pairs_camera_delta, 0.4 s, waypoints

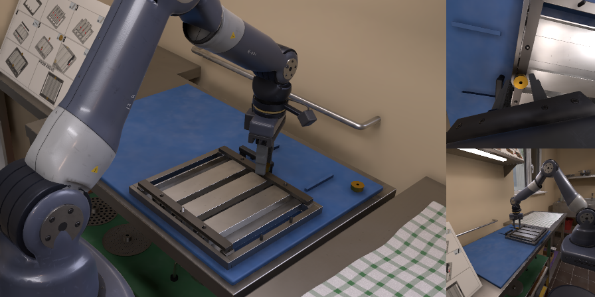R 84 31 1178, -5 86 51, -34 47 -82, 35. Base. Camera 694, 5 -86 -51

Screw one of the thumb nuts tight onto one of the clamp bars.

position x=+0 y=+1 z=+0 rotation rx=+2.7 ry=-41.2 rz=-24.7 grip=-19
